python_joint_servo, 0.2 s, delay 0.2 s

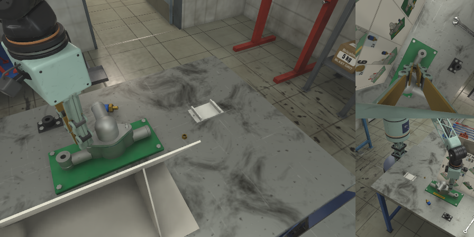R joints 30 69 46 0 66 -50, 955 -533 98, 0 0 -100, 35 -94 0, 12. Torso joints 228. Camera 923 -121 538, -33 -60 -73, -88 47 2
arm.servo_j([0.522, 1.200, 0.795, 0.001, 1.151, -0.879])
arm.gripper.move(0.012)
torso.move(0.228)

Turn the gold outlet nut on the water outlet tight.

arm.servo_j([0.529, 1.207, 0.780, 0.002, 1.156, -0.198])
arm.gripper.move(0.000)
